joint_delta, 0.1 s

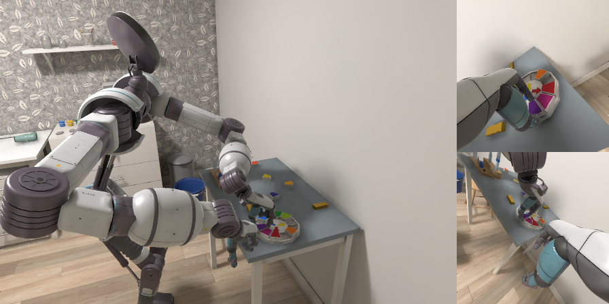R joints 109 96 -108 118 101 -35 -36, 503 -454 104, 0 0 -100, 69 72 0, 46, tips 21 12 153, 22 103 155, 9 54 93. L joints 91 4 -96 98 31 -101 110, 604 -221 41, 0 1 -100, -96 -28 0, 21, tips 21 -29 153, 22 -85 155, 9 -56 78. Torso joints 461. Base. Camera 440 -1241 828, 3 92 -40, 100 -4 -3

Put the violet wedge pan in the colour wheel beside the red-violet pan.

R500500500500500500500501t500500500i500500500m500500500 L498500499500498501501485t502484496i502516496m500500500 B500500500
